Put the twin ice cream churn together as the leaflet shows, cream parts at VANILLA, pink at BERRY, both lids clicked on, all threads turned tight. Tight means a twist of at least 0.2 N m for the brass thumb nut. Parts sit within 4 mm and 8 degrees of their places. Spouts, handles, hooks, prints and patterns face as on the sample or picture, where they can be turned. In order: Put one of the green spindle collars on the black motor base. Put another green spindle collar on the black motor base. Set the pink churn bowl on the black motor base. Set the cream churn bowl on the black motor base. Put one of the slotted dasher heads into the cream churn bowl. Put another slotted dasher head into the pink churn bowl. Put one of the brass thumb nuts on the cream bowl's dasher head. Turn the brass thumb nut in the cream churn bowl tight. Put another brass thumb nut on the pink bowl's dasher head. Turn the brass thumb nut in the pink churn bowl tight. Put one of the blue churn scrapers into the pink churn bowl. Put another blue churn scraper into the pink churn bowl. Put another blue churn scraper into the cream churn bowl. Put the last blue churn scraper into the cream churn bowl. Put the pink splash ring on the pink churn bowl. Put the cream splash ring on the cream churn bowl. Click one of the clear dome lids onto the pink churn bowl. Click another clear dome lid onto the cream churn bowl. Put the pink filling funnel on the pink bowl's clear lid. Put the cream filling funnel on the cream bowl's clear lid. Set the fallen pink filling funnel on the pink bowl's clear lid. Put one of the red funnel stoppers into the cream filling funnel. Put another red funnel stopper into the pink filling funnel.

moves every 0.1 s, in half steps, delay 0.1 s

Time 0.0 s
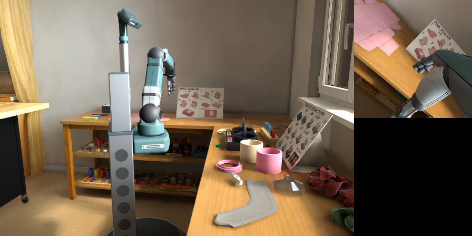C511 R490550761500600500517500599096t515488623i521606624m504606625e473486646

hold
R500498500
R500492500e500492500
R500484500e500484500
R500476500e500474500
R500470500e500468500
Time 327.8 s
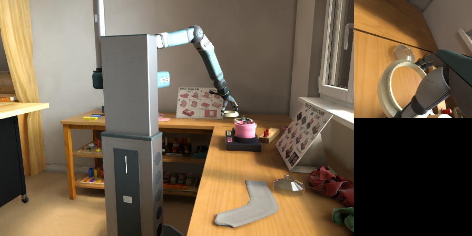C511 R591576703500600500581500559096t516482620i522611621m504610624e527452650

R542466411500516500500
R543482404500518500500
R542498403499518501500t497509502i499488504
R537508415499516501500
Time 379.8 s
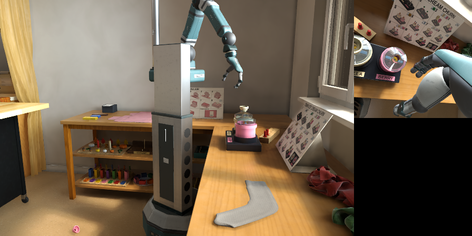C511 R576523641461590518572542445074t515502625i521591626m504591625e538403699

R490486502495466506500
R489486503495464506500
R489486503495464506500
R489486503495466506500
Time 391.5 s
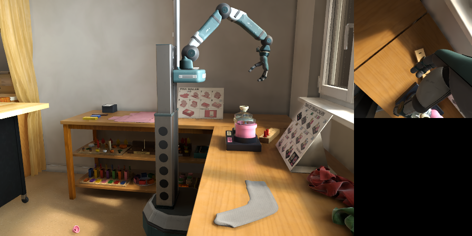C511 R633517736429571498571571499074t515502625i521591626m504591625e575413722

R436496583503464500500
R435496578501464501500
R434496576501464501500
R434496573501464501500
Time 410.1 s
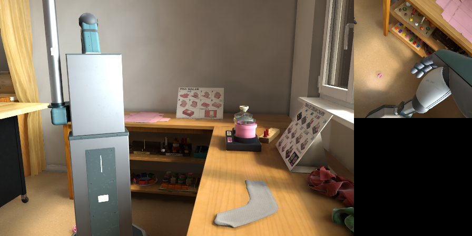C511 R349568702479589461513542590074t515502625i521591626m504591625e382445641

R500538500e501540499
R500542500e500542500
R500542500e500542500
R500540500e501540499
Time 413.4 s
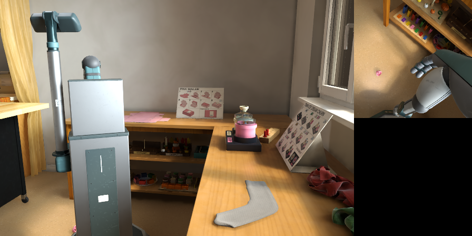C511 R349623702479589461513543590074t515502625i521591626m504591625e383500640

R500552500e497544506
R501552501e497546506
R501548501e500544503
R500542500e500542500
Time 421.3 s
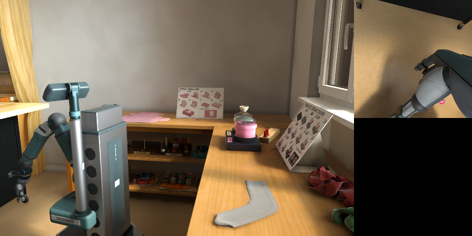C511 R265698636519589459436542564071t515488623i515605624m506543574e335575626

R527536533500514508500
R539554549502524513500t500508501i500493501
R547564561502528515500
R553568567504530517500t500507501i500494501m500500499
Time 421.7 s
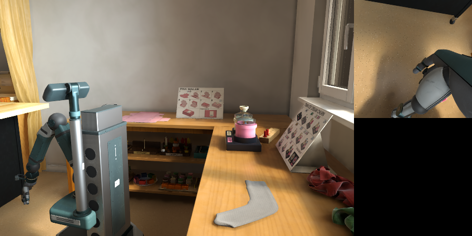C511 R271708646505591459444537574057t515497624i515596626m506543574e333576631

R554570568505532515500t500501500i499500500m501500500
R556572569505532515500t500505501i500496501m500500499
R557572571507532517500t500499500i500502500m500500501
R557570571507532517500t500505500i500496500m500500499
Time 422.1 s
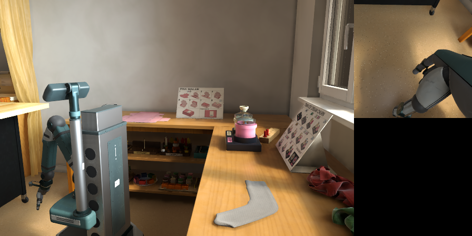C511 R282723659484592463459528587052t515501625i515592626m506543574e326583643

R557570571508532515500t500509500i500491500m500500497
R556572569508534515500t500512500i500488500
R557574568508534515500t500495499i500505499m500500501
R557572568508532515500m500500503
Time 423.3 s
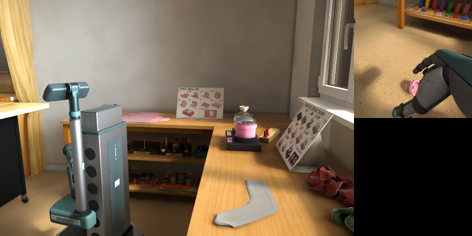C511 R312767701443582505517506598055t515499624i515594625m506543574e327640691

hold
hold
hold
R501500501
B500500496
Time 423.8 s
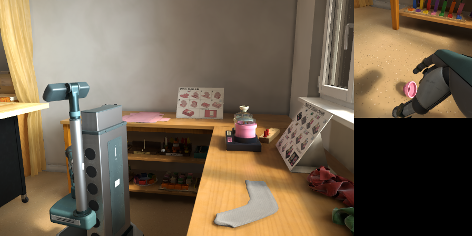C511 R313768702443582506518505598055t515499624i515594625m506543574e328641692

B500500487
B500500475
R501500501 B500500465
B500500456
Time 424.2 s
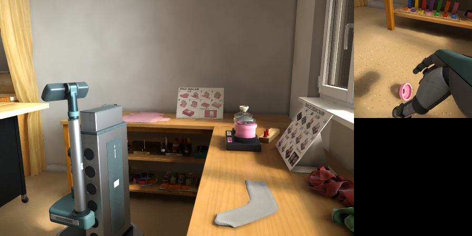C511 R319768706444582510525505597055t515499624i515594625m506543574e333641695

B500500448
R500500500499502501500 B500500441
B500500434
R500498500500500500500 B500500428
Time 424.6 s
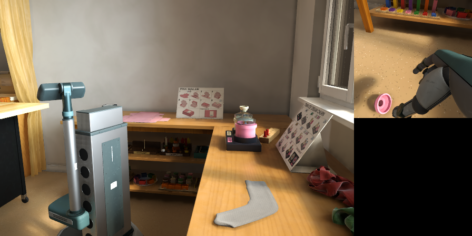C511 R336768716446582520542506591055t515499624i515594625m506543574e348641702

B500500424
R501500501 B500500422
B500500419
B500500418
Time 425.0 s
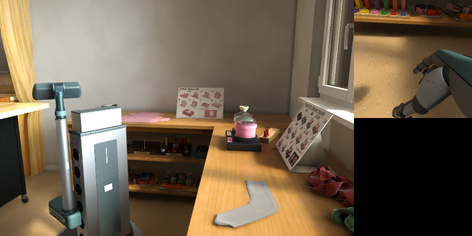C511 R361768724452582532561505579055t515499624i515594625m506543574e370641708

B500500419
B500500421
B500500424
B500500429
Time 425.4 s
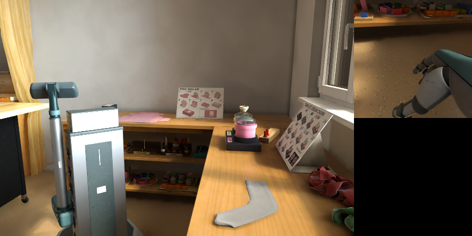C511 R388768726461582542578505562055t515499624i515594625m506543574e393641708

B500500434
B500500441
R499500499 B500500448
B500500456
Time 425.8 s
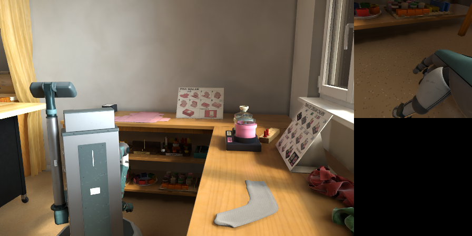C511 R408768723469582548588505547055t515499624i515594625m506543574e410641704

B500500466
B500500476
B500500486
R499500501 B498500494
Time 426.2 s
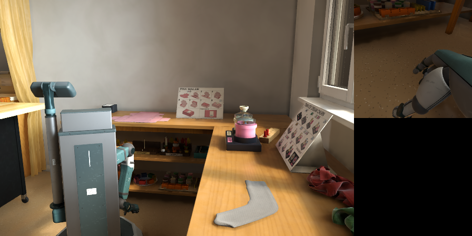C511 R417768720473582551591505540055t515499624i515594625m506543574e417641702

B489500500
B474500501
B458500501
B448500500
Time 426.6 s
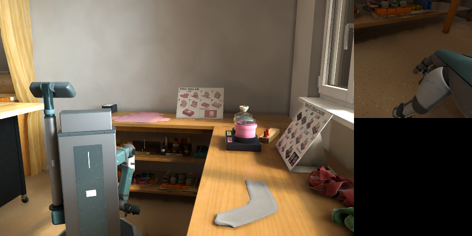C511 R419768711473582551591506540055t515499624i515594625m506543574e420641692

B445500501
B448500501
B456500500
B468500500
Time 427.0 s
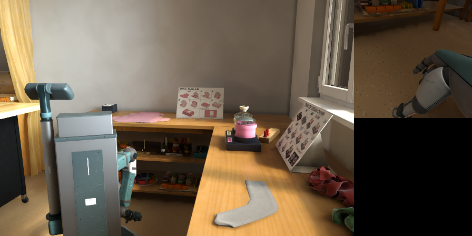C511 R425768690473582551591505540055t515499624i515594625m506543574e425641671

B484500500
hold
hold
hold
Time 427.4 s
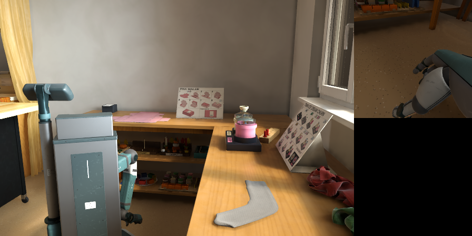C511 R426768686473582551591505540055t515499624i515594625m506543574e426641667

hold
R493500502500498500500
R492502503
hold
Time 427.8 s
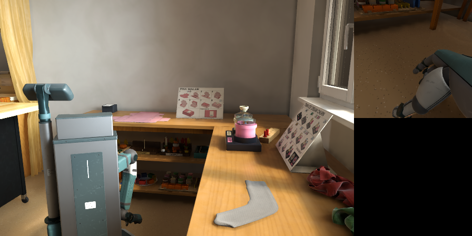C511 R425768686472582550591506541055t515499624i515594625m506543574e426641668

hold
hold
R503496524503498500500
R507494552
R510494579506496500500
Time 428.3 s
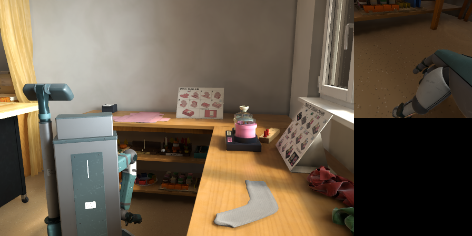C511 R425768689472581551591505542055t515499624i515594625m506543574e424640668

R508494596508494500500
R492496601508492500500
R474496598507488501500
R449500586507484501500
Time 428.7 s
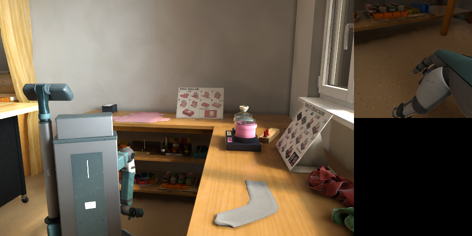C511 R424767710469578554588503547055t515499624i515594625m506543574e417639671

R429504573507482501500
R414510557507480501500
R405510546506480503500
R400512536506480503500
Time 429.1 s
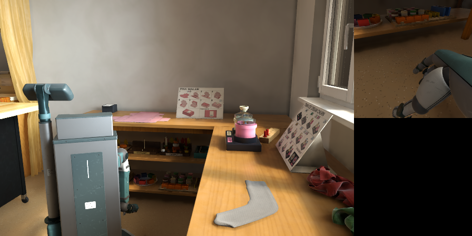C511 R408768724461576553581501559055t515499624i515594625m506543574e405643675

R397512531504478501500
R395512524504478501500
R393514517503480503500
R393516508503480503500
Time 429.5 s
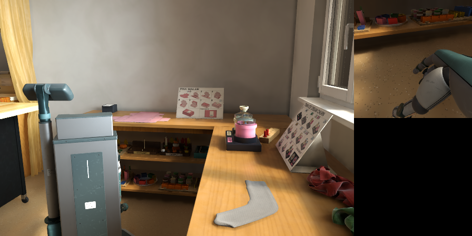C511 R386771730452574548571500570055t515499624i515594625m506543574e391647677

R392516500501478501500
R395516488501478501500
R396516481501478501500
R397516474500478500500
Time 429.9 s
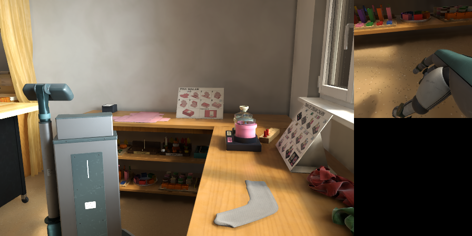C511 R364774729445573541559500581055t515499624i515594625m506543574e377651677

R396516469500478500500
R398518467500478500500
R399518466500478500500
R399518466500478500500
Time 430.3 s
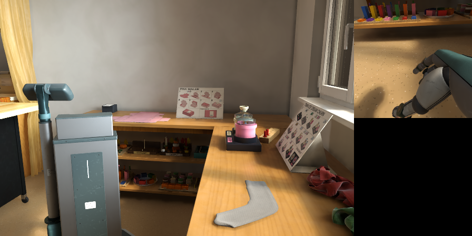C511 R342778722439573531545500589055t515499624i515594625m506543574e363655674

R403516467500480500500
R421514472499482501500
R441508479500488500500
R467504489
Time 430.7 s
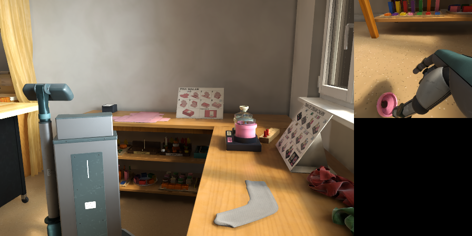C511 R324782715435573522532500595055t515499624i515594625m506543574e353658670

R488502495500498500500
hold
R499500499
hold
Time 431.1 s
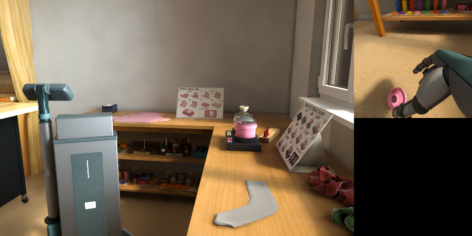C511 R322782714435573521530500595055t515499624i515594625m506543574e352658670

hold
hold
R499498501
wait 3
R489518503501498501500
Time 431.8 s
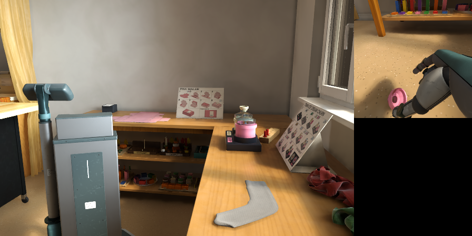C511 R321782714435573521530500595055t515499624i515594625m506543574e352658670

R478534507
R475542507499496501500
R475540507
R482538505501498501500
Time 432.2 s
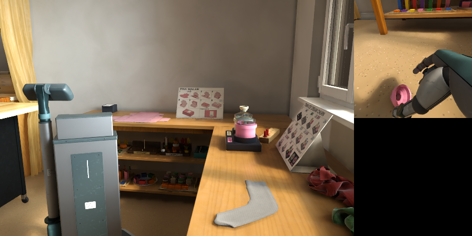C511 R317789715433572520528500596055t515499624i515594625m506543574e350667668

R488534505501498501500
R490530505
R492526503500498500500
R497516500
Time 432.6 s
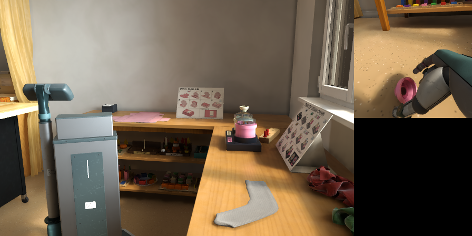C511 R314796716433572519527500596055t515499624i515594625m506543574e350674666

R500506500
hold
R500500500
Rt500506500i500494500
hold
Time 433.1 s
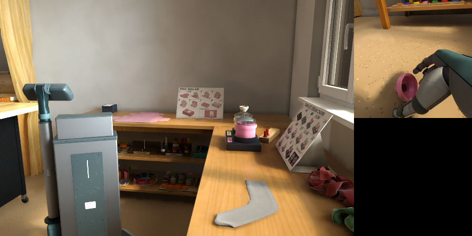C511 R314797716433572519527500596055t515499624i515594625m506543574e350675666

Rt500506500
Rt500506500i500495500
Rt500506500i500495500
Rt500505500i500495500
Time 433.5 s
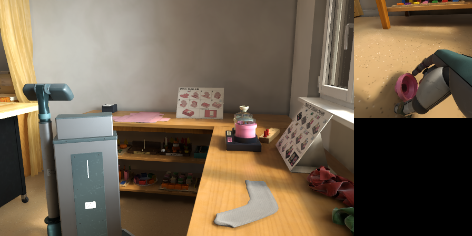C511 R314797716433572519527500596043t515507624i515587625m506543574e350675666

Rt500505500i500495500
Rt500504500i500495500
Rt500504500i500495500
Rt500504500i500495500
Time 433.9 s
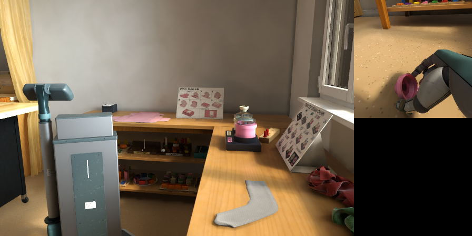C511 R314797716433572519527500596035t515512624i515580625m506543574e350675666

Ri500495500
Rt500501500i500498500
Rt500508499i500492499m500500498
Rt500514498i501487498m500500497
Rt501516498i502485498m500500497
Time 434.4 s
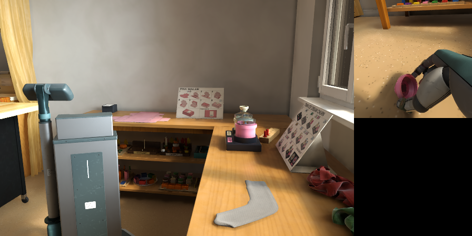C511 R314797716433572519527500596031t515514624i515578625m506544573e350675666

Rt501517498i502483497m500500497
Rm500500497
Rm500500497
Rm500500497
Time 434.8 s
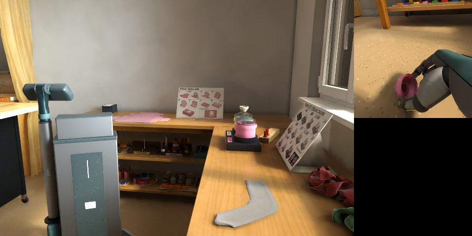C511 R314797716433572519527500596030t515515624i515577625m506544569e350675666

R500496500
R500480500m500500497
R500464500
R500452500m500500497
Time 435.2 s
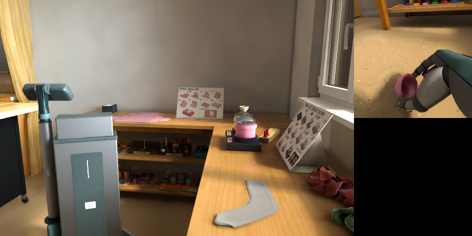C511 R314793716433572519527500596030t515515624i515577625m506544566e349671666

R500448500
R500450500
R499460499m500501498
R499478499
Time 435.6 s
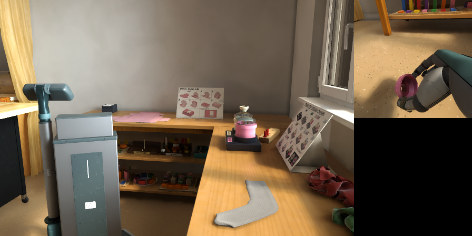C511 R314783716433572519527500596030t515515624i515577625m506544564e349660668

hold
hold
R499472501501494493500
R499442501503488484500
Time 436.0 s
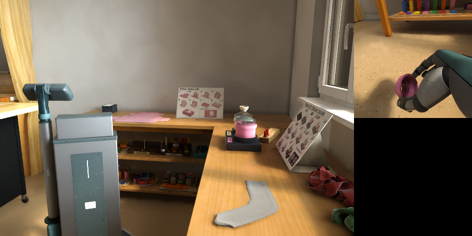C511 R314780716434573518525499597031t515515624i515577625m506545562e349657668

R504420501504484477500
R508416500504480471500
R516418501506478470500
R523428499507478468500
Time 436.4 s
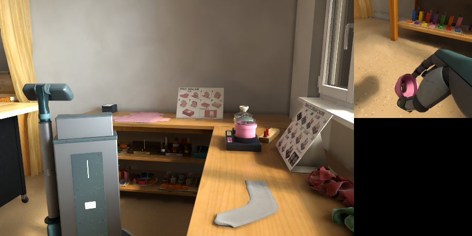C511 R316764716448584514511491599031t515515624i515577625m506545562e350637667

R528436499504480469500
R531440498504480469500
R531444498504478469500
R533446500504478469500
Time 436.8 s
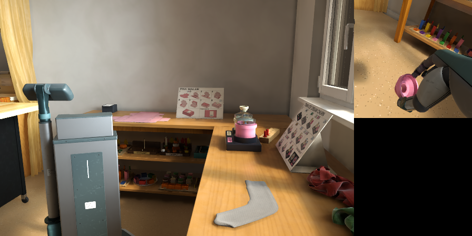C511 R324751716467594511493486599031t515515624i515577625m506545562e355621664

R534446498503478470500
R534446498503478470500
R534448498503476470500
R535448500503476470500
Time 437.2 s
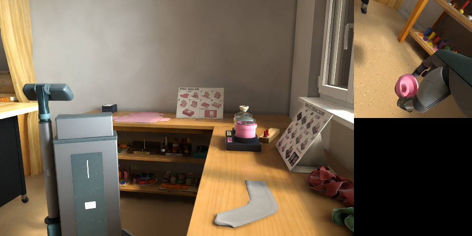C511 R332740715487599509473487596031t515515624i515577625m506545562e360608659

R535446500501476472500
R534446498501476472500
R535448500501476472500
R535450500500476473500
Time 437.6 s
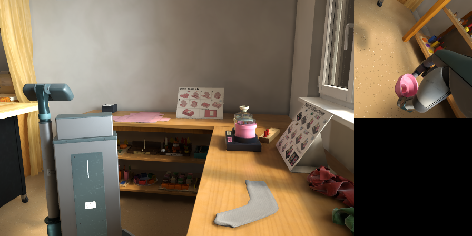C511 R340728715506599511454493589031t515515624i515577625m506545562e366597653

R528458499499480477500
R521468497499484483500
R513484501
hold
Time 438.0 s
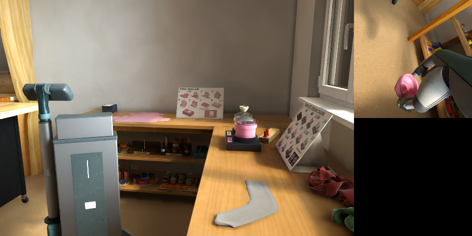C511 R345721715517598512444500583031t515515624i515577625m506545562e369591648

hold
hold
R500498500
R500494500e500494500
R500486500e500486500
